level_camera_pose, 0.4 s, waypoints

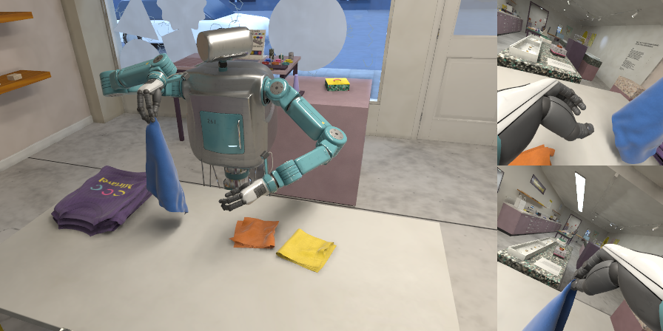R -318 394 1047, 5 86 -51, -39 -46 -80, 0, tips 14 42 125, 22 49 125, 3 47 124. L -99 652 973, -87 41 29, 32 0 95, 30, tips 15 -25 125, 21 -69 125, 4 -69 126. Base. Camera 1618, -2 48 88, 100 4 0
R420599512505586449461454420000t500500500i500500500m500500500 L475663493413541529532500595030t500500500i500500500m500500500 B500500500

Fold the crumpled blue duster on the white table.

Rt505535481i497476487m502490494
